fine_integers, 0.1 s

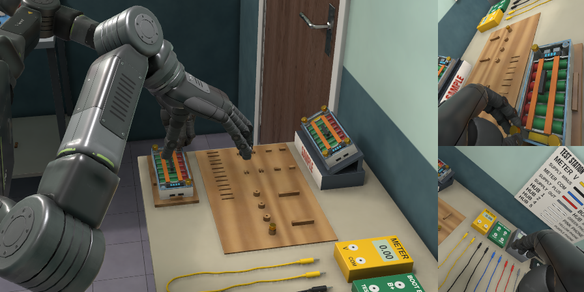R 434 -228 358, 0 0 -100, 100 0 0, 96, tips 15 -12 123, 21 106 124, 4 106 125, -13 107 122, -28 104 102. L 454 309 51, 0 0 -100, -65 76 0, 6, tips 16 -37 123, 24 -58 125, 6 -57 125, -10 -43 56, -22 -42 51. Base. Camera 300 -1028 856, 16 84 -52, 98 -19 0
43446,-22811,35768,22206,22218,11,9600,1496,-1197,12309,2111,10565,12424,396,10618,12530,-1254,10668,12163,-2814,10435,10223,45410,30912,5114,-10852,29421,20,556,1569,-3673,12344,2391,-5800,12464,551,-5659,12470,-1022,-4290,5577,-2184,-4174,5113,0,0,0

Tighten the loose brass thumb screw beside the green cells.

43440,-22804,35778,22212,22225,17,9600,1493,-1192,12310,2113,10562,12425,393,10616,12531,-1256,10666,12164,-2816,10434,10224,45505,30960,5139,-5389,30983,-68,0,1484,-5324,11685,2199,-4853,12119,567,-4759,12073,-1070,-4251,5594,-2113,-4091,5189,-2,8,3
